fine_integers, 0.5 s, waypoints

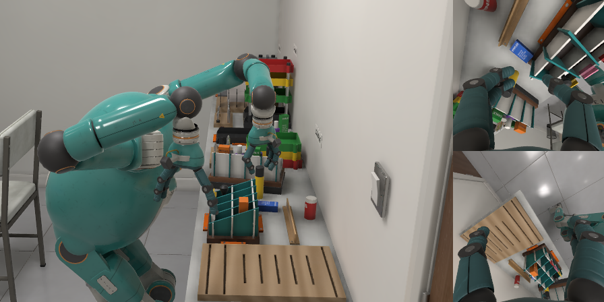R 226 -486 215, 0 0 -100, -87 49 0, 126, tips 0 -75 145, 12 74 146, -12 74 146. L 423 -48 137, 1 17 -98, -85 -52 -10, 45, tips 0 31 145, 12 -30 146, -12 -31 146. Base. Camera 318 -1676 754, 0 94 -33, 100 1 2
22574,-48622,21456,15853,-27122,77,12610,0,-7522,14524,1151,7425,14632,-1152,7422,14638,42267,-4793,13731,-26045,14503,1113,4480,0,3144,14530,1152,-3034,14645,-1151,-3058,14638,0,0,0

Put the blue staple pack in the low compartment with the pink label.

22571,-48626,21470,15855,-27126,73,12610,0,-7545,14513,1152,7416,14639,-1151,7425,14618,45710,-3813,7545,-28914,6630,3906,4543,0,3200,14489,1152,-3088,14649,-1152,-3079,14631,2,1,0
